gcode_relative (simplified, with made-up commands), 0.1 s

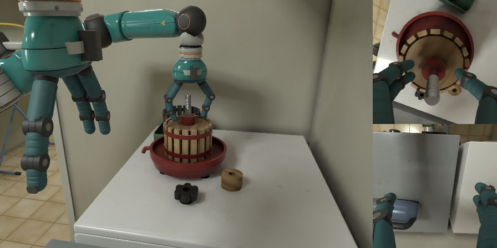R 435 -62 251, 0 0 -100, 0 100 0, 126, tips 0 -75 146, 12 74 147, -12 74 147. L 535 371 155, -2 1 -100, 95 32 -2, 67, tips 0 42 145, 12 -42 146, -12 -41 147. Base. Camera 605 -362 394, -10 93 -34, 99 10 0

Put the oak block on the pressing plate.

T2 G91 G1 X2.5 Y-0.8 Z6.9 A0.0 B0.0 C2.0 S69.6
